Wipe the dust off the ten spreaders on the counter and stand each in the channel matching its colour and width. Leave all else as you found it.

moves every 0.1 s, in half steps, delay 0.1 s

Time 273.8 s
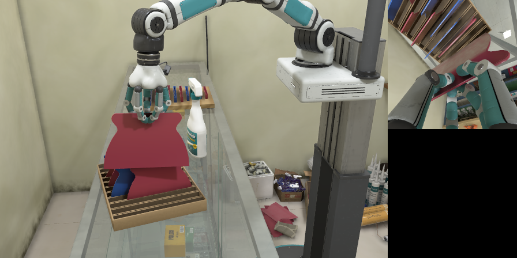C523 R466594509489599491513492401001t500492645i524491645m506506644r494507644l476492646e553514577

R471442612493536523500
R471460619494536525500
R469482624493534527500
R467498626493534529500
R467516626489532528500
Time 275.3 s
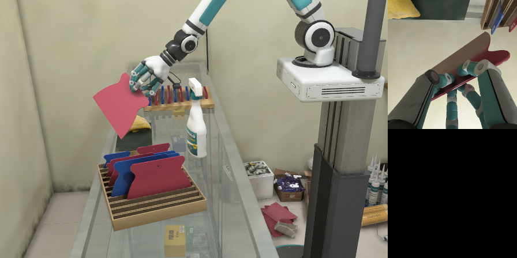C523 R445610603422560480461429441001t500492645i524491645m506507644r494507644l476492646e558494619

R521554618469516513500
R533558613466512508500
R541562609465508506500
R546560600463504503500
R543554589465502504500
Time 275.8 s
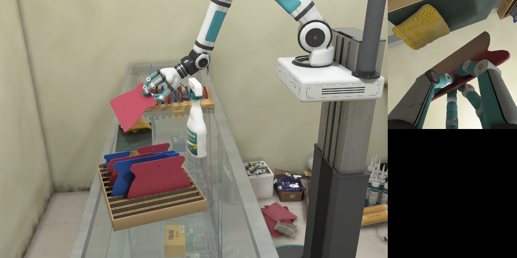C523 R454626632416547471461413471001t500492645i524491645m506507644r494507644l476492646e548504639

R535540568472500504500
R525526546480500502500
R512510521
R505502506
R503498499
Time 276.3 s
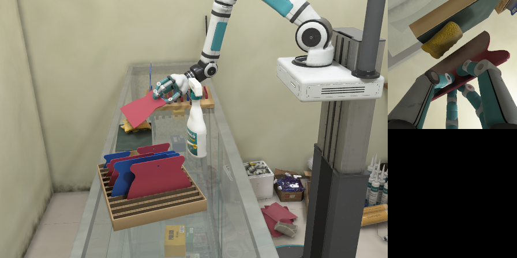C523 R459632643416541465463409484001t500492645i524491645m506507644r494507644l476492646e545512650

hold
hold
hold
R501498498
hold
R501498498
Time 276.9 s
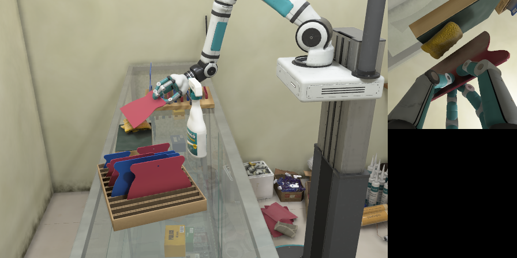C523 R459632642416541465462409484001t500492645i524491645m506507644r494507644l476492646e545512650

hold
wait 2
R500526506
R499556510497502501500
R499580508
R501582503500500500500
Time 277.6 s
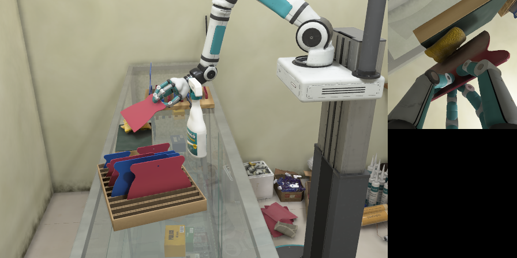C523 R458640643415540465463408485001t500492645i524491645m506507644r494507644l476492646e540521653

R506572494500496500500
R510552488498494499500t500502501i504500502l497500501
R514532481499490497500t500505500i505500503l494500502
R520514475499484497500t500510498i505502503l493503502
R535504461497472495500i505506502l492508501
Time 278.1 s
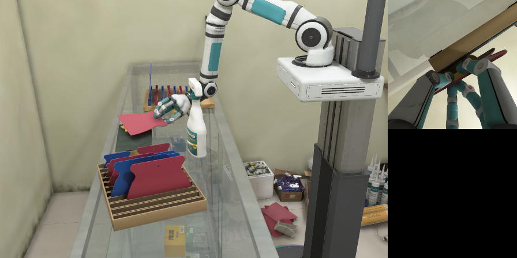C523 R460655641417539460464408484003t500491647i528488647m505508644r494508645l474487647e535532656

R551500451495462494500t500511495i502510500
R558500455495462494500t500511492i498511498l497510499
R556500467495466494500
R546500479497474495500
R531500489499484496500t500500498i496504497l507495499
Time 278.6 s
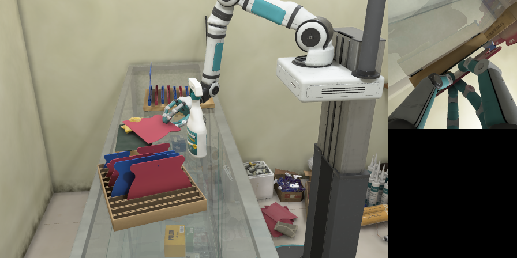C523 R472655630433539437468408478003t500494647i530489648m506509645r495510645l468496647e536532659

R509500497499496496500t500500498i496505497l510493499
R489498503501506496500t500502497i495508497l512494498
R469498513503516499500t500505496i494512496l511495497
R453498523504526501500t500508496i491513495l506499498
R446500538504536501500t500510496i491513495l498504500
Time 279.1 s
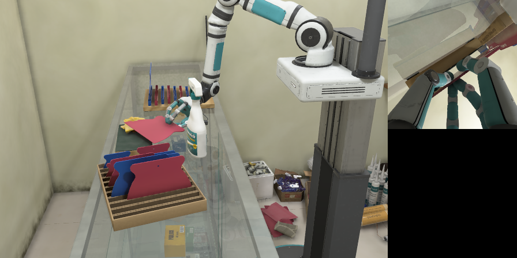C523 R470655632431539440467408478003t500490646i528486647m506507644r494508644l481486645e536532658

R446500552506542500500
R454500567506546500500
R465498577508550501500t500504498i503505502l488506502
R485500581508550501500t500505497i504505502l487506502
R500500580509546499500t500507496i504506502l487506502
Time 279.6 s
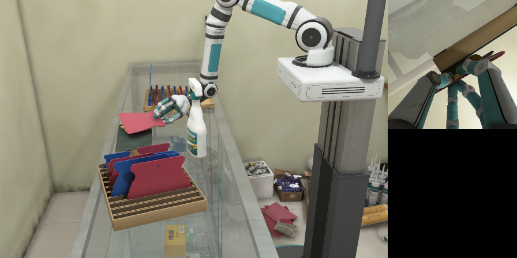C523 R457655648412539473463408487004t500492647i526490646m505509645r494508645l474488647e535531655

R511500573507540498500t500509495i504508502l490507501
R518498562507534498500t500510494i503507501l496509500
R518498543507526498500i501504500l502511499
R515498526504516499500
R505498506503504499500t500502499i496491498l509507497
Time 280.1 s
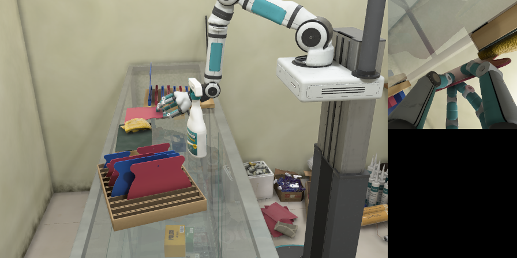C523 R459655665408540501460408495003t500493646i530496648m504510645r493508645l468488648e536530656

R495500488501494498500i497490498l510509496
R486500466499482497500t500504498i498490498l511511495
R481500446499472497500t500506496i499499499l510513495
R486500431496464499500t500508495i500504500l510513495
R497502422494458498500t500510494l509513495
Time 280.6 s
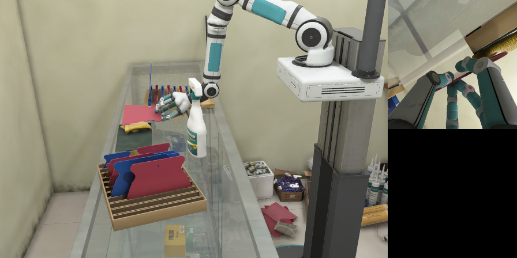C523 R456655657409540487461408491003t500491647i527486646m506508644r494508644l473488646e535531655

R513502418495456496500t500504498i500504500l499503500
R525502420495454496500t500506497i500506500l497505501
R534502425495456496500t500508496i500508501l495507502
R536504434495460494500t500510495i500510500l496509501
R533504443495464494500t500512494i499511500l498510500
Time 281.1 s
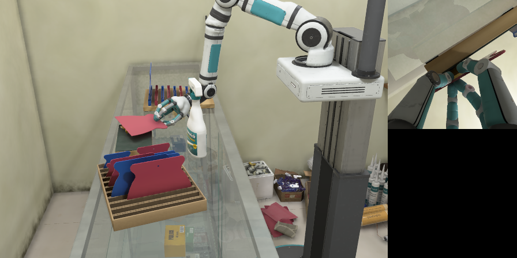C523 R461656636421539453465408482004t500491647i527489648m505509645r494509645l472490648e534532655

R530502451495470494500t500513493i498511498l500509499
R524502464495478494500
R517502478497486495500
R506500495499496496500t500500499i501504498l504491499
R496500511501506496500t500499498i503505498l503491498
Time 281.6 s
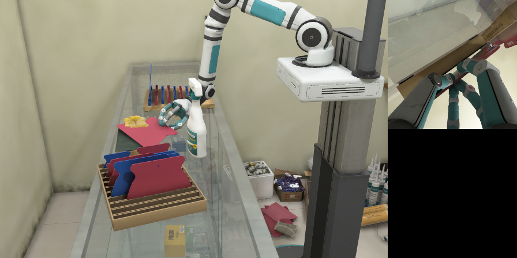C523 R467656626433539437467408478004t500494646i527489648m506509645r495511645l471497647e534533655

R485500527503516499500t500500497i504508498l503491498
R475500540503524499500t500503496i501510498l500498500
R469500553504532501500t500506497i499511498l499502501
R467500563506538502500t500509497i496511498
R469500572506542500500t500506500i499507501l499503501
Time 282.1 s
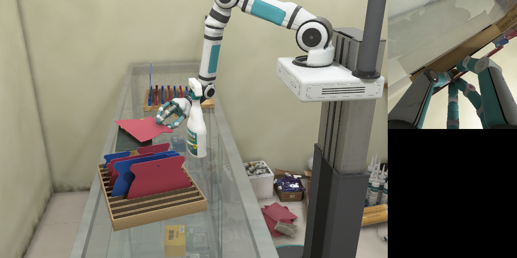C523 R460656635422539452465408482004t500490646i528487646m507508645r496508644l474488646e534533655

R470500574506544500500t500509498i499510501l499506500
R474500576508542501500t500511496i499511501l499509500
R481500574509540499500t500513493i497511499l500510498
R487500567509536499500t500514491i497510498l502511497
R493500556507532498500t500511491i497506497l503511497
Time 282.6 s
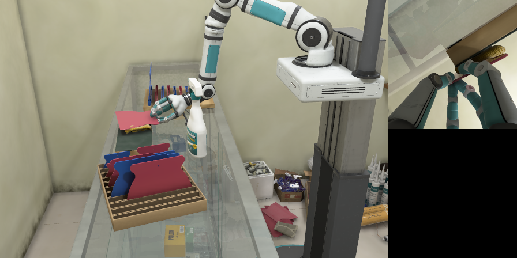C523 R453656654410540484461408490003t500493647i527495648m505510645r494509645l472489647e534533654

R495500542507524498500
R497500529504516499500
R502500515t500499501i503489501l500504500
Rt500498501i505488501l500507499
Rt500498501i505488501l500509499
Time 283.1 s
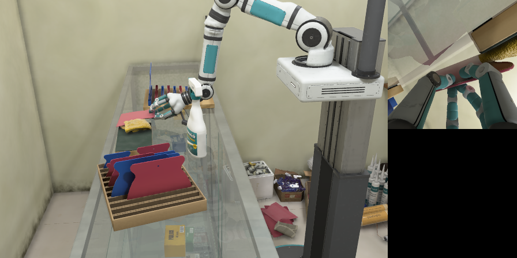C523 R451656663408540498461408493003t500493646i526493646m505510645r494508644l473487647e533533654

Ri501499500l501511498
R502494501t500502499i498503500l503511497
R502474501t500505498i498505500l505512497
R502450501
R504426499
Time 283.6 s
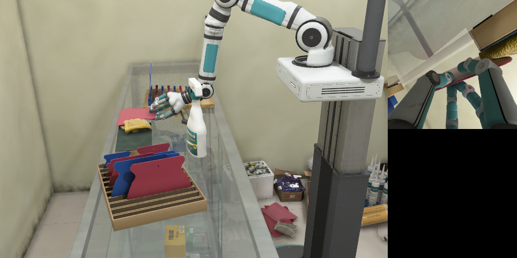C523 R451653663408540498460408493002t500491647i528490647m506508644r494506644l473489646e535528653

R501408503504502499500t500504497l499503500
R486398517509510497500t500506496i499501500l497501501
R471396533514520494500t500508494i498503499
R466398548514532490500t500510494i498505499l497501501
R469402559509542486500t500512494i498506499
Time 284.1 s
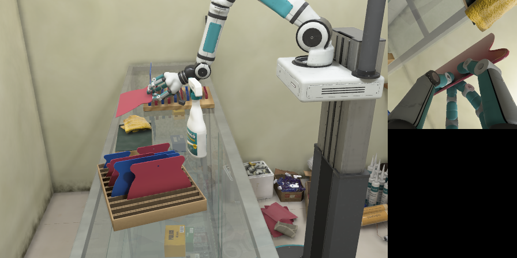C523 R448629668410543511456411491001t500491646i527490647m506506644r494506643l472491647e546508645

R479414567497544482500t500513494i499506499l498502500
R490428572487542481500
R496432578479532479500
R502430580476520476500
R511418583473506473500
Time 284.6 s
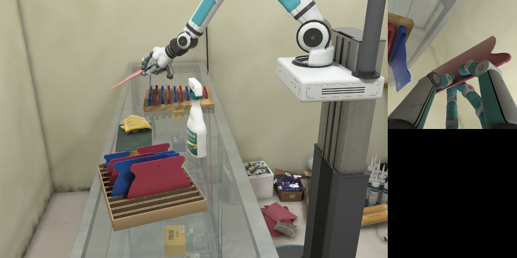C523 R444609687427560534441420515000t500493647i527493647m505507644r494506644l471490647e557497642

R520406584471498472500
R529392582472494476500
R533384575472496483500
R533380567473494485500
R535384563476488482500
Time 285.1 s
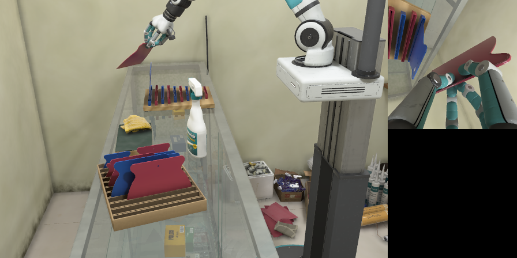C523 R449582708441580515427440532000t500493647i527493647m505507644r494506644l471490647e567493649

R537424568485476474500
R541480576495464463500
R539540582503458459500
R533584582509458459500
R521612572511466466500
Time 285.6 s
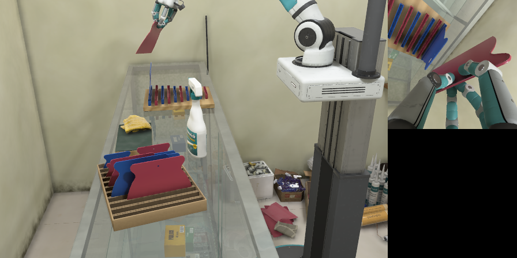C523 R460574727466594496407466512000t500493647i527493647m505507644r494506644l471490647e557510666

R510622562510474474500
R495620549509484484500
R484616539511492493500
R479594527509496499500
R481568515508500502500
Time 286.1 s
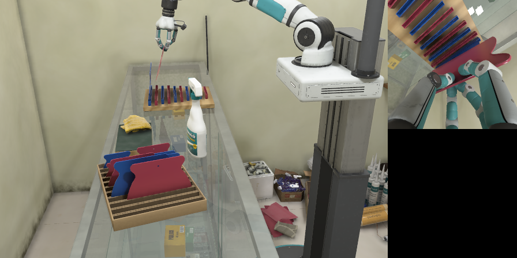C523 R459606742483599499402483493000t500493647i527493647m505507644r494506644l471490647e546535676

R487538507
hold
hold
R503496497
hold
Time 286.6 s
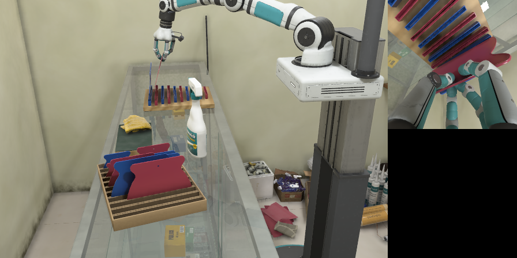C523 R457613744482598502402483493000t500493647i527493647m505507644r494506644l471490647e545539677

hold
hold
R504496495
hold
hold
hold
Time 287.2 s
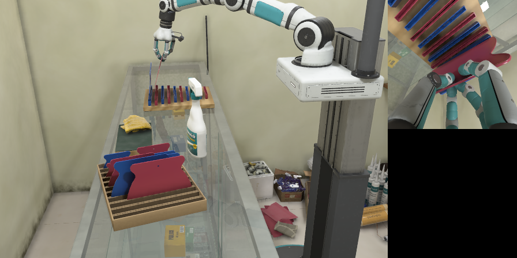C523 R457613743482598502402482493000t500493647i527493647m505507644r494506644l471490647e545538676

R506514489507496498500
R508530482514492496500
R505532483511494497500
R502524492
R499524497
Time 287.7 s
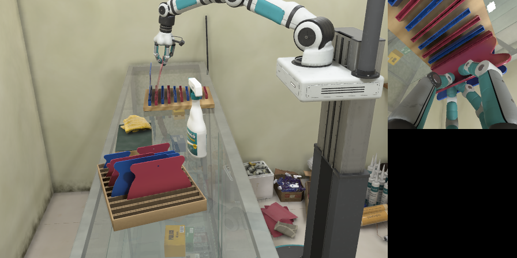C523 R457619741484598508402485488000t500493647i527493647m505507644r494506644l471490647e545534674

R492524498
R478518495500496506500
R466514494498494512500
R470512495498496512500
R482516496498498508500t500501498i500496500l503502499
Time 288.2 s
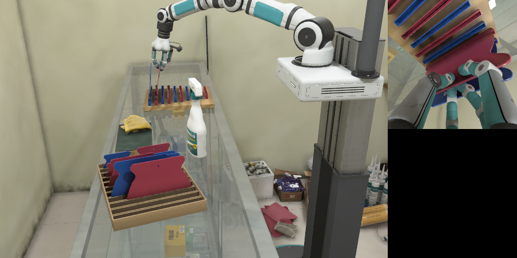C523 R451625741479598507403480486001t500493647i527493647m505508644r494507644l471490647e542541675

R494508498t500502497i500494500l504503499
Rt500503496i500493500l505504499
Rt500505496i500499500l505506499
R503502497t500507497i500502500l504508499
Rt500498499i508501500m504507503r496508504l492501500
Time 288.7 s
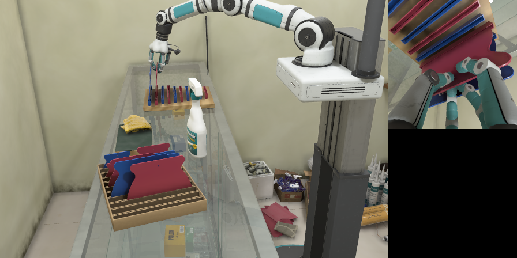C523 R450626741477597506404478485001t500491645i527488647m506507644r494506643l474489647e542543675

Rt500493500r496510504l493501499
Rt500491500i508499500r496510504
Rt500493502i508498500r497505502l494497499
Rt500499501i509498500r499500500l492496500
Rt500502501r500498499l491496501
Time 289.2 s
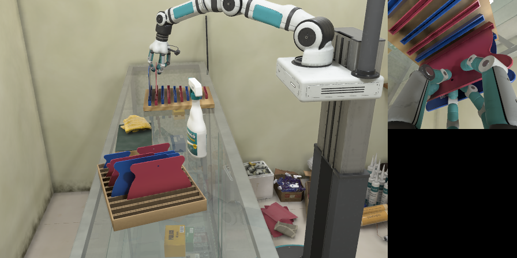C523 R449627740477597506404478485019t500483646i537487647m509513647r490516648l466489646e542543675

Rt500503500l493498501
hold
Rt500501500l498500500
hold
hold
R505476497499506502500
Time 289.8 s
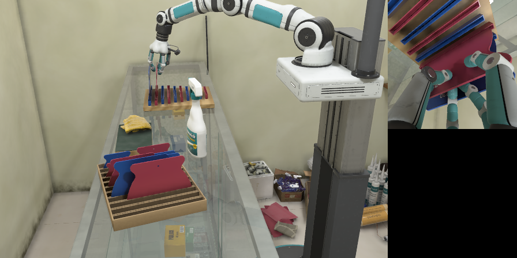C523 R450627740477597506404478485016t500486647i543486647m510513647r490514647l458486647e542543675

R506456494498508499500
R506440468497498495500
R502442435499484491500
R496454400498472487500
R494472374497464482500
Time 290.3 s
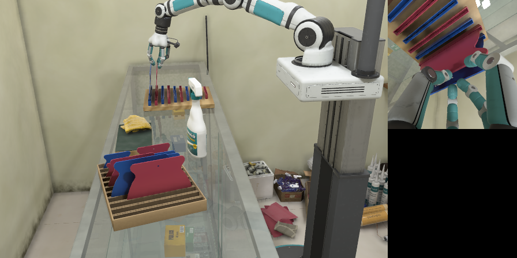C523 R450616732480598503404481481016t500486647i543486647m510513647r490514647l458486647e542531669

R493486363495462482500
R495490362495464484500
R499494363494466486500
R499496363495468488500
R497500363495470490500
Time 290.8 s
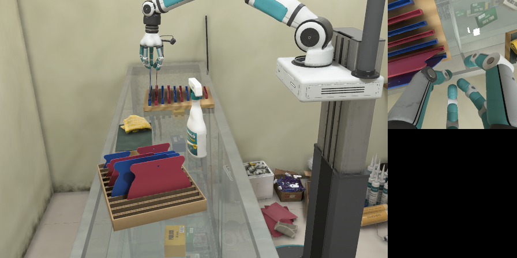C523 R448613696495600496413494451016t500486647i543486647m510513647r490514647l458486647e540522654

R497502363495470490500
R497504363494470492500
R499504363496472492500
R501506364495472494500
R501504364495472494500
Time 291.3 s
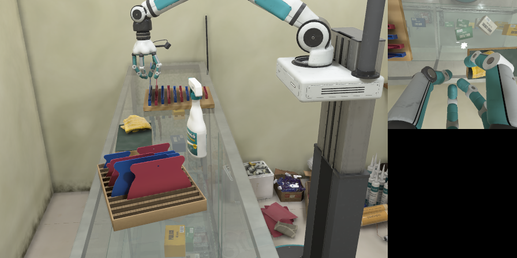C523 R447614659505600493429498430016t500486647i543486647m510513647r490514647l458486647e537517639

R503504365495470494500
R505504365497470497500
R507504366497470497500
R507502364497470497500
R509504364496470499500
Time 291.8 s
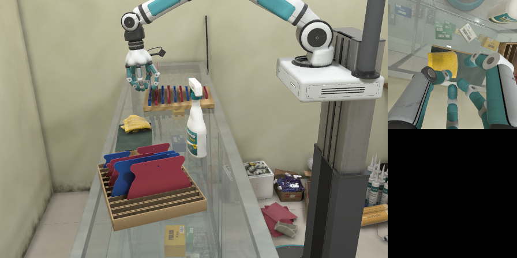C523 R448616623511599492451499413016t500486647i543486647m510513647r490514647l458486647e536516623

R511504365498472499500
R512504368498472499500
R512504368496472499500
R515506366496472501500
R517504367495472503500
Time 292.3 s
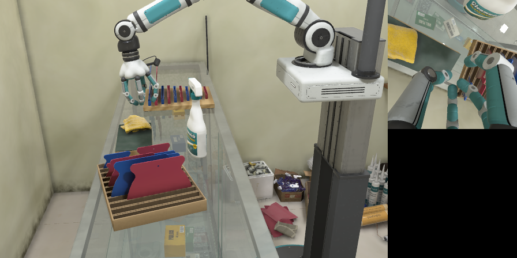C523 R450618587514599494475497403016t500486647i543486647m510513647r490514647l458486647e536519606

R519504368495472503500
R518504369494472505500
R518506369494470506500
R518506369496468507500
R521506368495468509500
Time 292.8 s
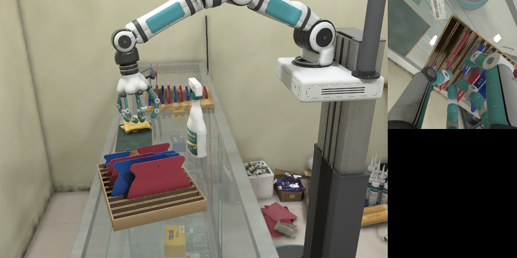C523 R454619550512599494503493400016t500486647i543486647m510513647r490514647l458486647e537526590

R523508369494468511500
R524510378494468513500
R522514391494470513500
R517522428495478509500
R511526464496488505500
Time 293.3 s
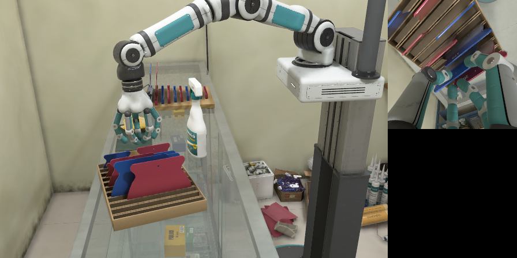C523 R459623518504600492531492405016t500486647i543486647m510513647r490514647l458486647e540535576

R506518489
hold
hold
hold
hold
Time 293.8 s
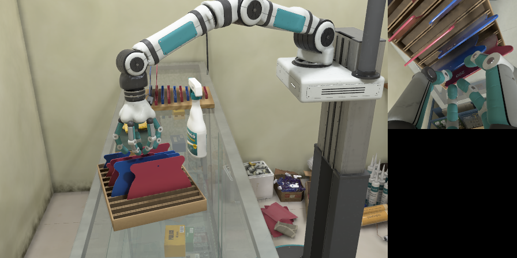C523 R460627515503600492535491407016t500486647i543486647m510513647r490514647l458486647e540536575

hold
R502498507
R503498509
hold
hold
hold
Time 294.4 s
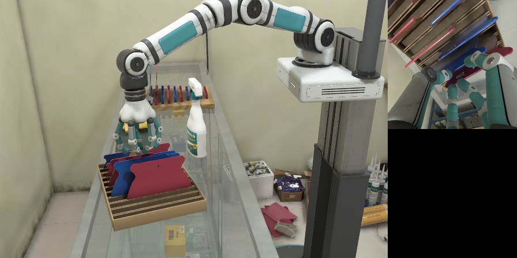C523 R460627515503600491534491407016t500486647i543486647m510513647r490514647l458486647e540536576

R502512501494500498500
R502526501489500496500
R501536503490500497500
R503536505
R503534505
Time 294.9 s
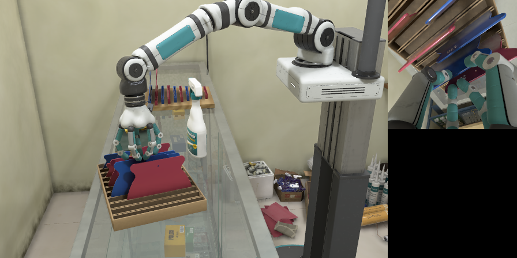C523 R460634515505599486534485407016t500486647i543486647m510513647r490514647l458486647e538538576

R503528505
R503516503
R503504503
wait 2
Rt500508499i493502501m493491494r506491495l507502501
Rm492490493r507489493
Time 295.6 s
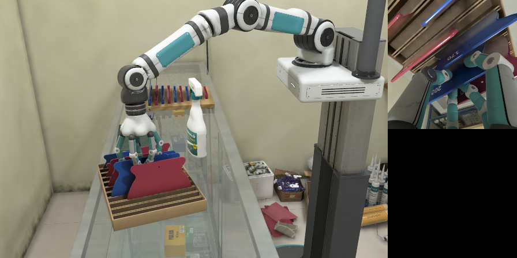C523 R460638515505599486534485407015t500486647i543486647m509513647r490514646l458486647e538540576

Ri493502501m493490493r507490493l507502501
Rt500504499i492503500m493490492r508491492l509503500
Rt500507497i491503499m492491492r508491492l509503499
Rt500510496
Rt500512494i491503498r508491492l508503498
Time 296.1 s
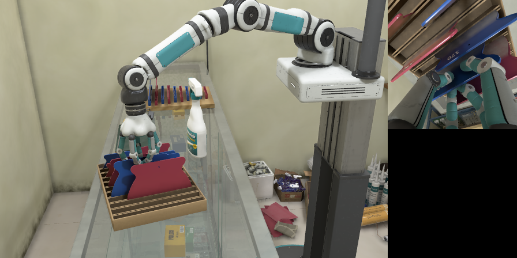C523 R460638515505599486534485407002t500491647i531490647m506506643r494506642l470490648e538540576

Rt500512493i490504498r509492492l508504497
Rt500513492i490504497r509491492l508505497
Rt500513491i494504498
Rt500512491i499504499m492490492r508490492l501504499
hold
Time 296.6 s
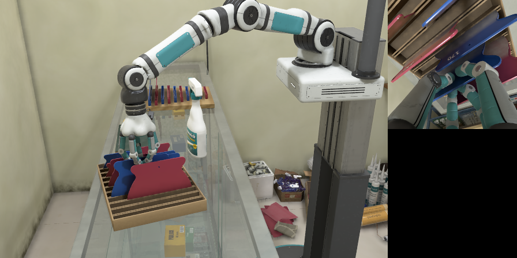C523 R460638515505599486534485407001t500493646i522492646m506507643r494508643l477492645e538540576

R503496503502500501500
R504490501511500504500
R505480497522500509500
R504464495526500510500
R504450499522500509500
R505438504513500504500
